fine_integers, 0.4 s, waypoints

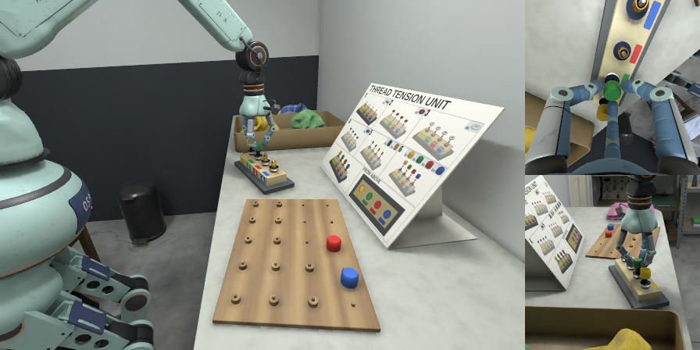R 549 34 865, 0 0 -100, -97 23 0, 32, tips 0 -24 147, 21 12 146, -20 12 146. Camera 237 -686 1118, 37 83 -43, 90 -43 -5
54869,3397,86503,-19447,24667,-9,3173,0,-2395,14676,2096,1159,14638,-2043,1198,14639

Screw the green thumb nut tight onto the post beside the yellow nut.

54878,3407,86527,-20008,24210,-11,2567,0,-1895,14676,1696,959,14638,-1643,998,14639
